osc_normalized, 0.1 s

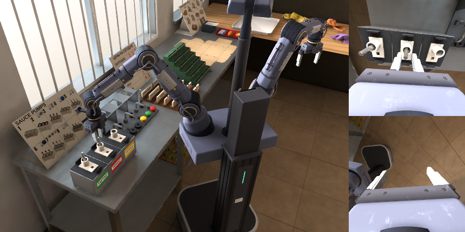R 182 -566 377, 0 0 -100, 0 -100 0, 110. L 83 667 215, 0 0 -100, 71 -70 0, 28. Base. Camera -1102 655 1232, 75 -24 -62, -30 -95 0

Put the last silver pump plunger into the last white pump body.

[0.000, 0.000, 0.000, 0.000, 0.000, 0.000, -1.00, 0.061, -0.040, 0.109, 0.000, 0.000, 0.000, 0.50, 0.000, 0.000, 0.000]
